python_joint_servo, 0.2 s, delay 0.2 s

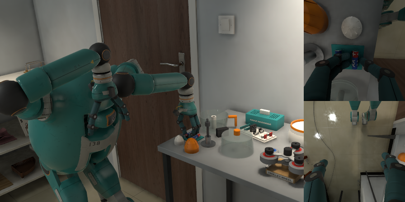R joints 131 68 -63 125 121 -99 1, 353 -118 209, 0 0 -100, 0 100 0, 126, tips 0 -75 146, 12 74 147, -12 74 147. L joints 142 -22 123 138 -90 -80 -88, 362 287 20, 1 0 -100, -100 5 -1, 22, tips 0 21 146, 12 -18 146, -12 -18 146. Torso joints 376. Base. Camera 1214 -751 643, -68 66 -33, 72 69 -8
right.servo_j([2.279, 1.185, -1.104, 2.175, 2.115, -1.726, 0.014])
right.gripper.move(0.126)
right.move_thumb(0.000, -0.075, 0.146)
right.move_index(0.012, 0.074, 0.147)
right.move_middle(-0.012, 0.074, 0.147)
left.servo_j([2.474, -0.384, 2.153, 2.410, -1.565, -1.393, -1.538])
left.gripper.move(0.022)
left.move_thumb(0.000, 0.021, 0.146)
left.move_index(0.012, -0.018, 0.146)
left.move_middle(-0.012, -0.018, 0.146)
torso.move(0.376)
base.move(0.000, 0.000, 0.000)

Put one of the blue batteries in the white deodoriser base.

right.servo_j([2.278, 1.184, -1.105, 2.176, 2.114, -1.725, 0.015])
left.servo_j([2.488, -0.379, 2.172, 2.435, -1.567, -1.378, -1.559])
left.gripper.move(0.023)
left.move_thumb(0.000, 0.020, 0.145)
left.move_index(0.012, -0.019, 0.147)
left.move_middle(-0.012, -0.020, 0.147)
